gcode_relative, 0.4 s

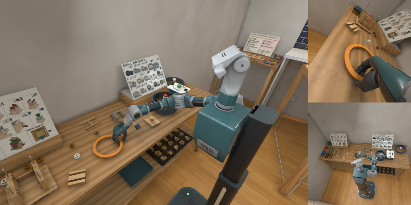R 514 251 19, 1 0 -100, 34 94 0, 14, tips 15 31 125, 24 59 126, 6 59 126, -10 40 66, -21 39 60. Base. Camera -128 641 815, 57 -61 -55, -71 -71 5

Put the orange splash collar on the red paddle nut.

G91 G1 X-0.2 Y0.3 Z8.9 A0.0 B0.0 C0.0 S0.0
M100 (thumb) 3.4 27.1 -11.5
M100 (index) -2.8 -11.3 -5.8
M100 (middle) -0.9 -11.0 -6.7
M100 (ring) 0.2 -0.1 -5.1
M100 (little) 0.0 1.0 -3.6
